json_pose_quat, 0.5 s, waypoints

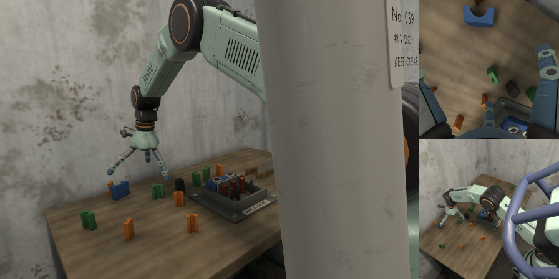R 662 1 103, 17 7 -98, -6 -100 -8, 142, tips 0 -112 126, 77 44 143, -77 44 143. Base. Camera -123 319 397, 77 -59 -24, -62 -78 -6
{"arm": {"position": [0.662, 0.001, 0.103], "rotation": [0.037, -0.995, 0.031, -0.084], "gripper": 0.142, "thumb": [0.000, -0.112, 0.126], "index": [0.077, 0.044, 0.143], "middle": [-0.077, 0.044, 0.143]}, "base": [0.000, 0.000, 0.000]}

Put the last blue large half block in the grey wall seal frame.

{"arm": {"position": [0.713, 0.045, 0.079], "rotation": [0.052, -0.987, 0.126, -0.089], "index": [0.077, 0.045, 0.143], "middle": [-0.078, 0.044, 0.143]}}
